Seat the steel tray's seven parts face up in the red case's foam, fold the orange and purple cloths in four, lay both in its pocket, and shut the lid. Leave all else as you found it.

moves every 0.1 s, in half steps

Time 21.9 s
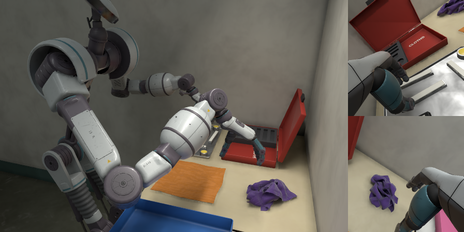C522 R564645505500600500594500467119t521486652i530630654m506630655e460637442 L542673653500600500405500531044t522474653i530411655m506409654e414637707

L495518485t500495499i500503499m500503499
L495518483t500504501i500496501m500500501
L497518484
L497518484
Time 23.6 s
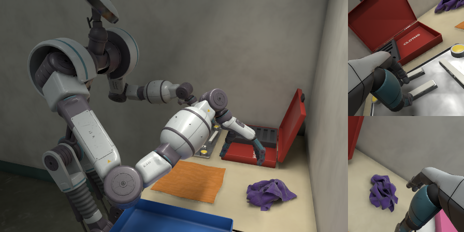C522 R564646505500600500594500467119t521486652i530630654m506630655e460637442 L540684647502600500404502530027t522464652i530418654m506415654e411643701

L500534500499500496500t501488497i500509498m500506499
L500536500t500504501i500498500m500500501
L500532500t499507502m500498501
L500528500t499512503
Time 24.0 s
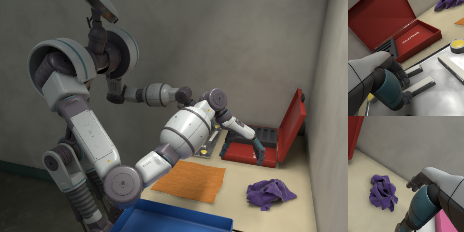C522 R564645505500600500594500467119t521486652i530630654m506630655e460637442 L540690647504600499405504530026t522464652i530418654m506416655e409644699

L503526501t499508502i500497501
L503508501t500502500
hold
hold
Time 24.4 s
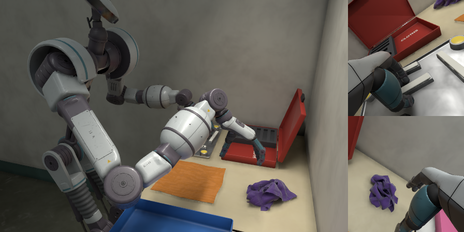C522 R564645505500600500594500467119t521486652i530630654m506630655e460637442 L541693647503600499405503530035t522470653i530415655m506415655e409645699

hold
hold
Lt500497500i500504500m500504500
Lt500495500i500506500m500506500
Li500506500
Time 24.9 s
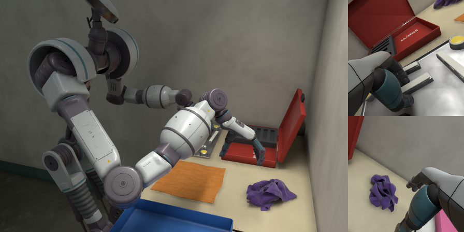C522 R564645505500600500594500467119t521486652i530630654m506630655e460637442 L540693647503600499405503530028t522468653i530419655m506419655e409645699

Lt500495500i500506500m500506500
Lt500496500i500506500m500506500
Lt500495500i500506500m500506500
Lt500495500i500506500m500506500
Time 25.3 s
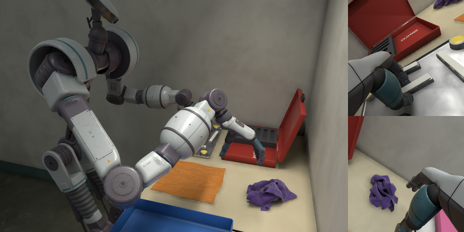C522 R564645505500600500594500467119t521486652i530630654m506630655e460637442 L540693647503600499405503530019t522465654i530426655m506426655e409645699

Lt500494500i500506500m500506500
Lt500498499i500502499m500501499
Lt501490498i500505498m500502498
Lt501483495i500509496m500504497
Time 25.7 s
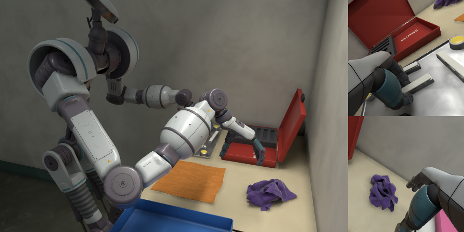C522 R564645505500600500594500467119t521486652i530630654m506630655e460637442 L541693647503600499405503530016t522464654i530428655m506427655e409645699

Lt502479494i500512495m500506497
hold
Lt502480494i499513495m500507497
Li499513496
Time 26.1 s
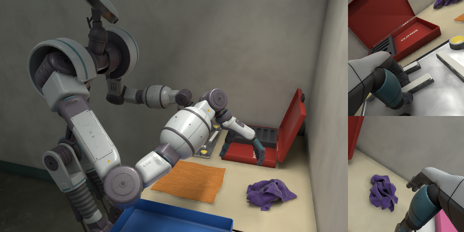C522 R564645505500600500594500467119t521486652i530630654m506630655e460637442 L540693647503600499405503530015t522463653i530428654m505428654e409645699

hold
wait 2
L500500500500500500500
hold
hold
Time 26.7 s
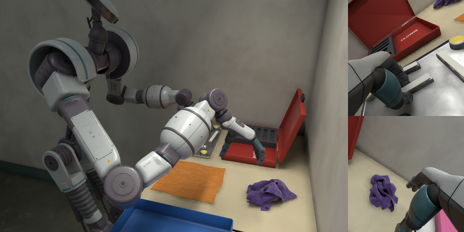C522 R564646505500600500594500467119t521486652i530630654m506630655e460637442 L540693647503600499405503530014t522463653i529428655m505428654e409645699

hold
Lt501488497i500508498m501504499
Lt500498500i500501500m500501500
Lt500501500i500499500m500499500
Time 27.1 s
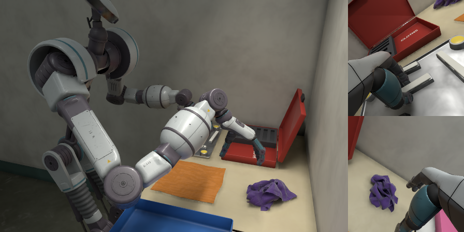C522 R564645505500600500594500467119t521486652i530630654m506630655e460637442 L540693647503600499405503530016t521464654i530427655m506427655e409645699

hold
Lt500501499i500499499m500499499
Lt500501500
Lt500504500i500496500m500496500
Lt500504500i500492500m500493500
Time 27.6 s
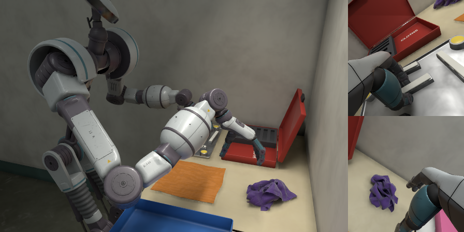C522 R564645505500600500594500467119t521486652i530630654m506630655e460637442 L540693647503600499405503530020t521466653i530425655m505425654e409645699

Lt500504500i500494500m500494500
Lt500503500
Lt500501500
hold
Lt500499500
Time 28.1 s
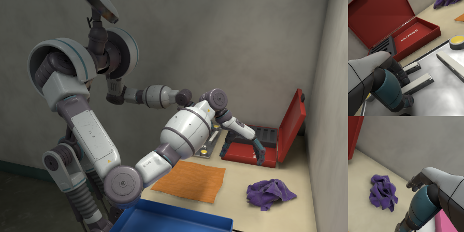C522 R564645505500600500594500467119t521486652i530630654m506630655e460637442 L540693647503600499405503530029t521469653i530419655m505419654e409645699

L502498499501500502500
L502496499501500504500
L502494499501500504500t500499500
L500496500t500498500
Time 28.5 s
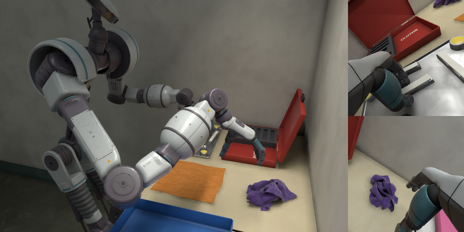C522 R564645505500600500594500467119t521486652i530630654m506630655e460637442 L541692647501600500404501530028t521468653i530419655m505419654e410644700

L500498500501500502500t500497500
Lt500497500
hold
hold
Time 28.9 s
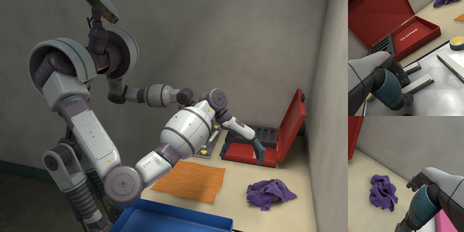C522 R564645505500600500594500467119t521486652i530630654m506630655e460637442 L541692647500600500404500530025t522465653i530419655m505419654e411644700

hold
Lt500498500i500503500m500502500
Lt500496500i500505500m500505500
Lt500496500i500505500
Lt500496500i500505500m500505500
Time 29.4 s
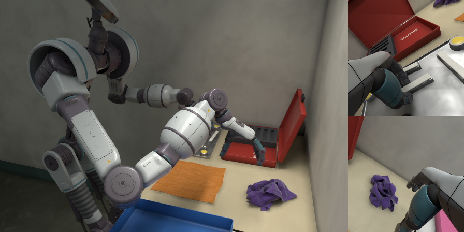C522 R564645505500600500594500467119t521486652i530630654m506630655e460637442 L541692647500600500404500530018t522462653i530424655m505423654e411644700

L498502501t500501500i500503500m500505500
Lt500497499i500503499m501501500
Lt501489497i500506498m501502499
Lt501481495i500510497m501503498
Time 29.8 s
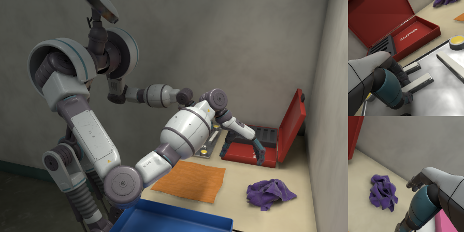C522 R564646505500600500594500467119t521486652i530630654m506630655e460637442 L540692647500600500404500530016t522461653i530425655m506425654e411644700

Lt501481494i500511496m500504497
Lt501481495i500512496m500506498
hold
L500496500t502482495m500507498
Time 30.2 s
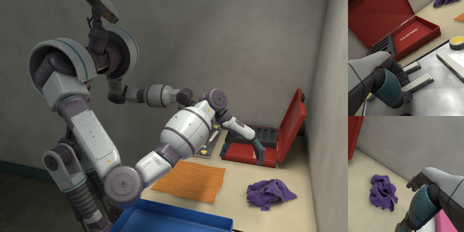C522 R564645505500600500594500467119t521486652i530630654m506630655e460637442 L540692647500600500404500530015t521460653i530425655m506425655e411644700

L500488500
L503472501
L504454501
L506446500
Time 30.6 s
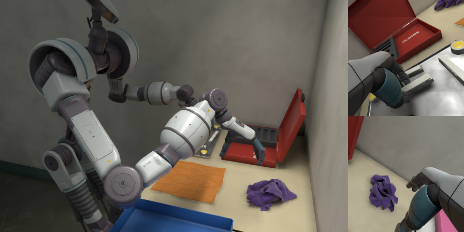C522 R564645505500600500594500467119t521486652i530630654m506630655e460637442 L541686647501600500404501530015t522460653i530425655m506425655e412643701

L508450500
L521462502
L536474501
L554482500
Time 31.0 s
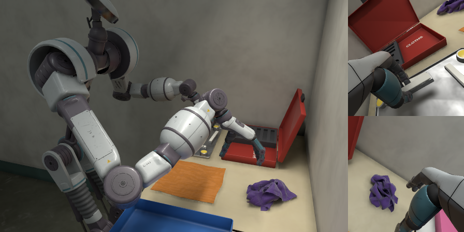C522 R564645505500600500594500467119t521486652i530630654m506630655e460637442 L546678648500600500404500530015t522460653i530425655m506425655e418641704

L571486499
L585488499
L596490498
L601490496500500500500
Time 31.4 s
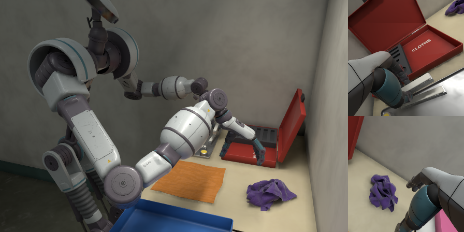C522 R564645505500600500594500467119t521486652i530630654m506630655e460637442 L563676647500600500404500530015t522460653i530425655m506425655e435640705

L606490496e604496491
L606494496500502500500e600496486
L603496495e594498479
L599496494
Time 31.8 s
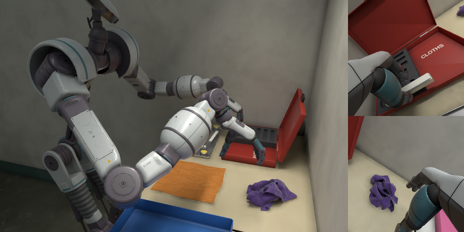C522 R564645505500600500594500467119t521486652i530630654m506630655e460637442 L584675646499600500405499531015t522460653i530425655m506425655e456638703

L592498494
L589500495
L589502495
L591502495
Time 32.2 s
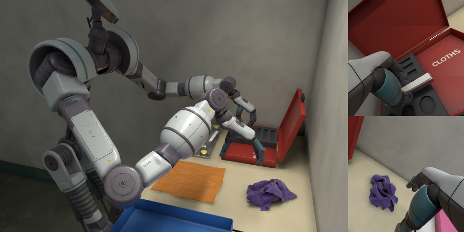C522 R564645505500600500594500467119t521486652i530630654m506630655e460637442 L603675645499600500405499531015t522460653i530425655m506425655e473638697

L592504494
L592504494
L590506493
L587504492
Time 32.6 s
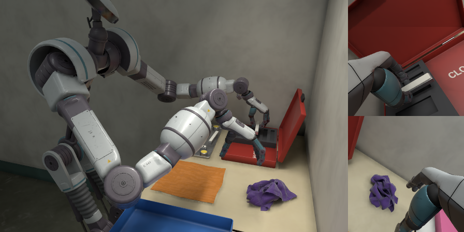C522 R564646505500600500594500467119t521486652i530630654m506630655e460637442 L621676644499600500405499531015t522460653i530425655m506425655e488637687

L584506493
L577508491t503482494
L568510491
L556514491
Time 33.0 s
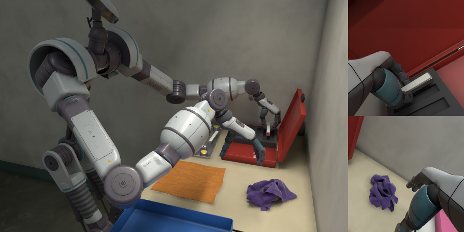C522 R564646505500600500594500467119t521486652i530630654m506630655e460637442 L636677643499600500405499531014t522460653i530425655m506425655e502636676

L542524493
L525530494
L513526496
L508514498
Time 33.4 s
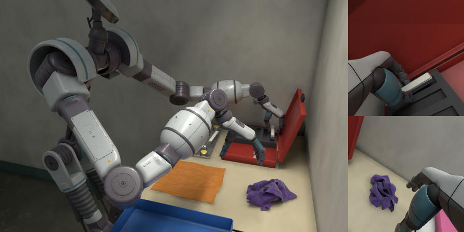C522 R564646505500600500594500467119t521486652i530630654m506630655e460637442 L642682642499600500405499531014t522460653i530425655m506425655e507635671

hold
hold
hold
L499500498500502500500
hold
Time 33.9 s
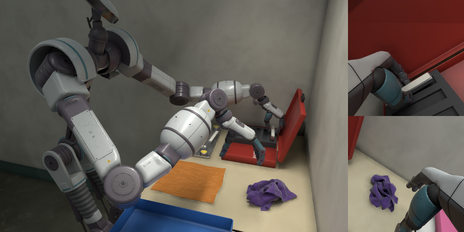C522 R564645505500600500594500467119t521486652i530630654m506630655e460637442 L642683642499600500405499531014t522460653i530425655m506425655e507636670

L499502498500502500500
L499502498500504500500
L499502498
L500502500500504500500
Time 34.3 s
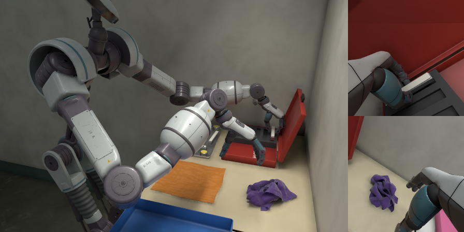C522 R564645505500600500594500467119t521486652i530630654m506630655e460637442 L642683641499600500406499533014t522460653i530425655m506425655e507636670

L500506500
L500508500500502500500
L499508498
L498510501
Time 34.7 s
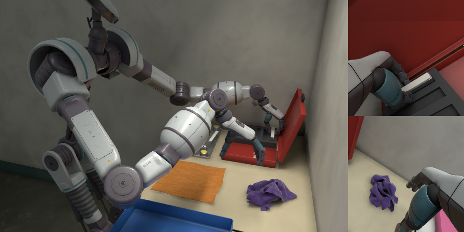C522 R564646505500600500594500467119t521486652i530630654m506630655e460637442 L642684641499600500406499535014t522460653i530425655m506425655e507636670

L500510500
L500510500
L500500500
hold
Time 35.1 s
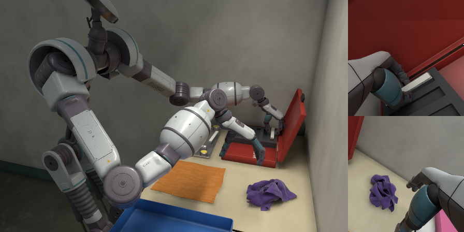C522 R564646505500600500594500467119t521486652i530630654m506630655e460637442 L642685641500600500406500534014t522460653i530425655m506425655e507636670

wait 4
Lt502483495
Lt501492498i499506499m500503499
Lt500501500i500499500m500499500
hold
Lm500499500
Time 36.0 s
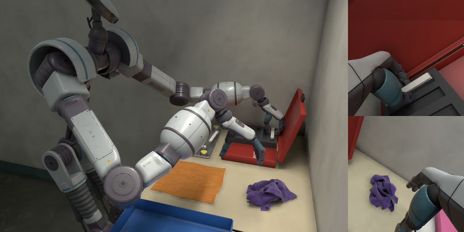C522 R564645505500600500594500467119t521486652i530630654m506630655e460637442 L642685641500600500406500535017t522462653i530424655m506424655e507636670

Lt500500499i500499500m500499500
Lt500501500i500498500m500498500
Lt500503500i500496500m500495500
Lt500504500i500496500m500494500
Lt500502500i500496500
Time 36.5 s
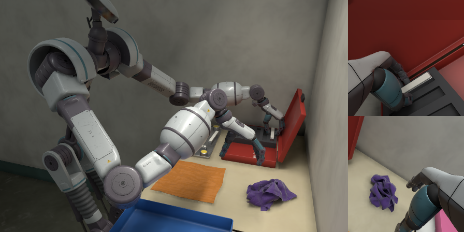C522 R564645505500600500594500467119t521486652i530630654m506630655e460637442 L641685641500600500406499534023t522465653i530421655m506422654e507636670

Lt501500500m500494501
Lt500499500
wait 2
Lm500495501
hold
Lm500495502
hold
Lm499495502
L503502497
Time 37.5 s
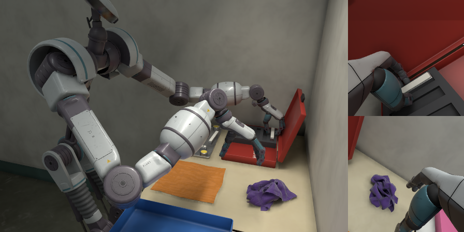C522 R564645505500600500594500467119t521486652i530630654m506630655e460637442 L641685641500600500406500534024t522465653i530419654m506421654e506636670

L503500497i501499500m499494501
L504498499
L504492499
L504482499i500501500
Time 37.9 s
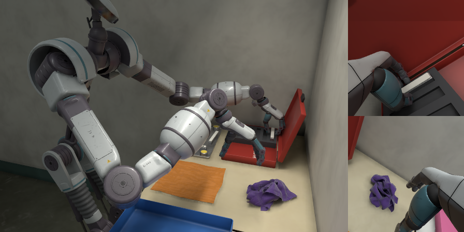C522 R564645505500600500594500467119t521486652i530630654m506630655e460637442 L641684641500600500406500534026t522465653i531419654m505419655e506636670

L501476497m500496501
L496476499
L486482502m501499501
L478492505i499500500m501502499
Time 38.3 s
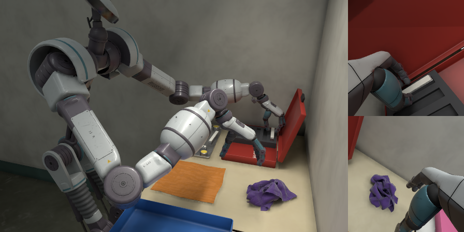C522 R564646505500600500594500467119t521486652i530630654m506630655e460637442 L640680641500600500406499534027t522465653i531420654m506415656e506635672

L478500505m500504499
L485506505
L490506503t499500500
hold
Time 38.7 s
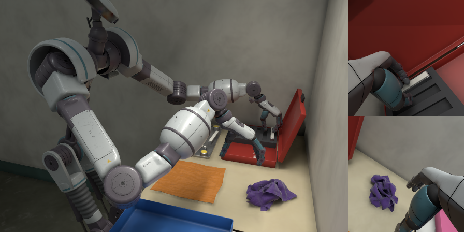C522 R564645505500600500594500467119t521486652i530630654m506630655e460637442 L637680642500600500406500534025t522465653i530420654m505419655e503636674

hold
Li500499500
hold
hold
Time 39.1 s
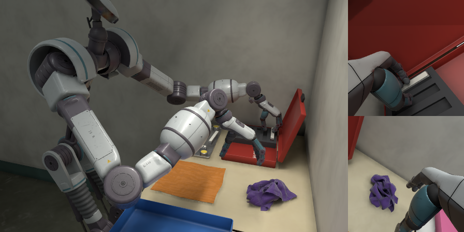C522 R564645505500600500594500467119t521486652i530630654m506630655e460637442 L637680642500600500406500535026t521465653i530419654m505419655e503636674

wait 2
L500504500
L499508503
L499510503i499501501m501500500
L499512503
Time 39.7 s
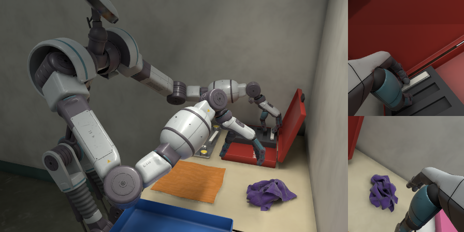C522 R564645505500600500594500467119t521486652i530630654m506630655e460637442 L636681642500600500406500535025t521465653i530419655m506420654e502636675

L500512500
L500514500
L498514501
L498516501i501499500
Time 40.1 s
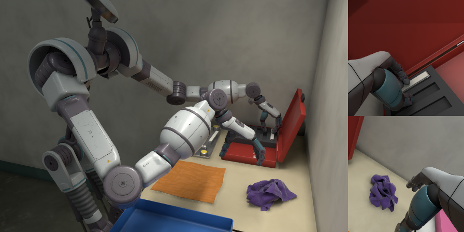C522 R564645505500600500594500467119t521486652i530630654m506630655e460637442 L637682642500600500406500534025t521465653i529420655m506419654e502637674

L499520503
L499522503
L498526501i501500500
L496528501
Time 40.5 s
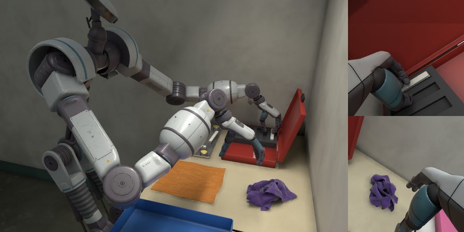C522 R564645505500600500594500467119t521486652i530630654m506630655e460637442 L637682642501600499406501534025t521465653i530420654m506419654e502637674

Li500499500
R504502501 L503504501500500500500m499499500
L502504499501500504500
Li500498500
